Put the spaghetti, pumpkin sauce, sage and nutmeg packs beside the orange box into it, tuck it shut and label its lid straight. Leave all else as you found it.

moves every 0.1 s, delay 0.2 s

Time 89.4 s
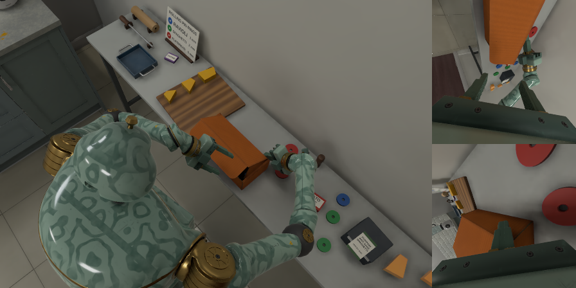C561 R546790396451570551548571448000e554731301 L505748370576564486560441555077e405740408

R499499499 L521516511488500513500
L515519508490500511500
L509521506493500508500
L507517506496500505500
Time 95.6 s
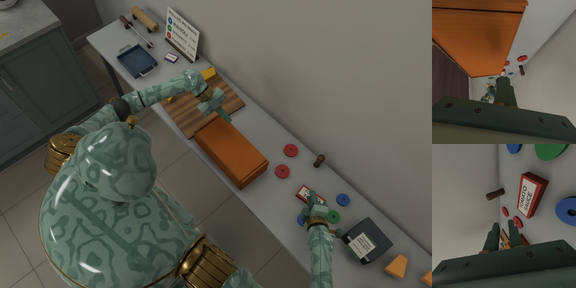C561 R584779348513544589483589458019e554723242 L510761423567562460570465562000e408732414

R523495447503521499500
R522494447502521498500
R520495448501522497500
R519495451500521496500e476496478
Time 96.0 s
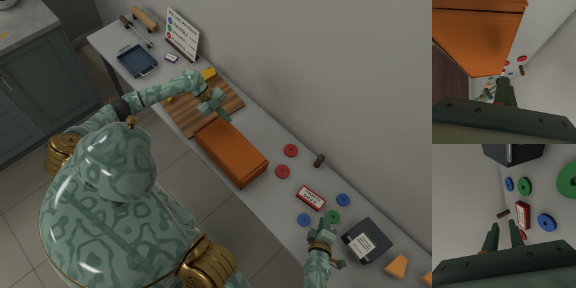C561 R593777327539539583474591469022e542723226 L509761423567562460570465562000e408732414

R518495453499520496503e480495482
R516495456498520497500e485492485
R514495459497520497500
R511496467496517497500
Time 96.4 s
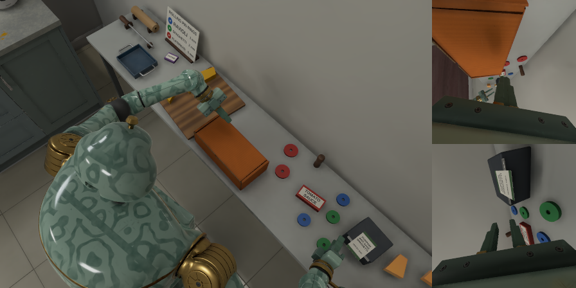C561 R600774307563537568470593477025e533720216 L509762423567562460570465562000e408732414

R508498476497513497500
R505499487
R502500495499503500500
hold
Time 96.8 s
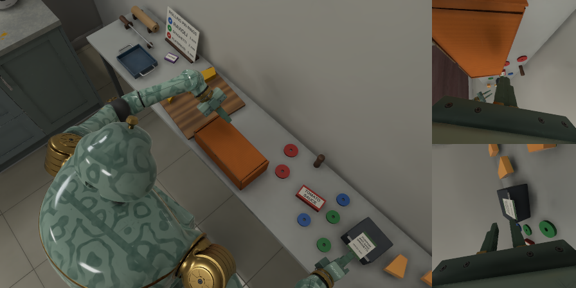C561 R604773296577537552469593479025e530716213 L510761423567562460570465562000e408732414

hold
R504507501503500496500
R508514504506500492500
R510519507507499490500
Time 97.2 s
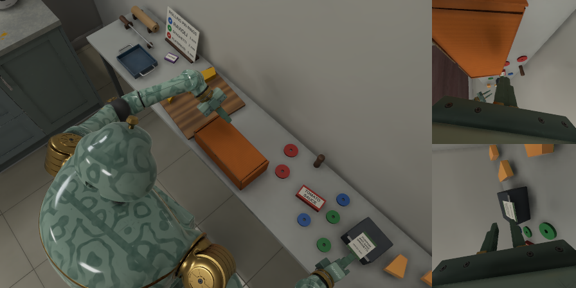C561 R604773295578537550469593479025e530716213 L510761423567562460570465562000e408732414

R510518508507499490500
R509520509506500491500
R510520510505500493500e479543536
R512518511504500495500e514511519
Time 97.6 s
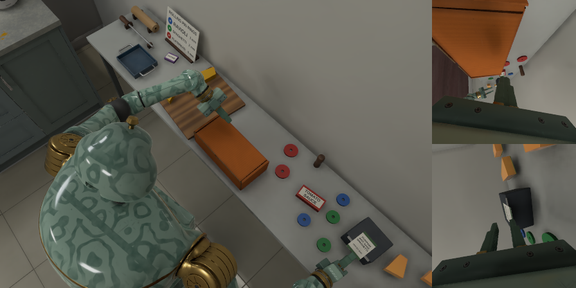C561 R609780297582520554483598489025e517738220 L510761423567563460570465562000e408732414

R515510511503499497500e526497510
R514505510501499499500
R508500507
hold
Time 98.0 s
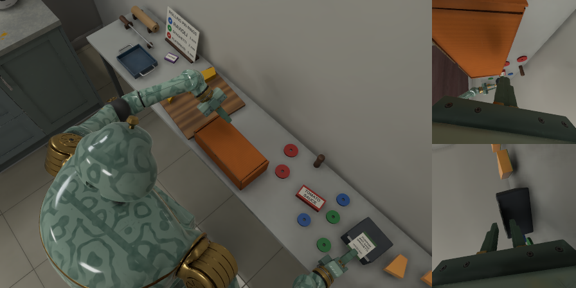C561 R615786302583512555490599493025e517748230 L510761423567563460570465562000e408732414

R500500500
R500500499500500500475
hold
hold
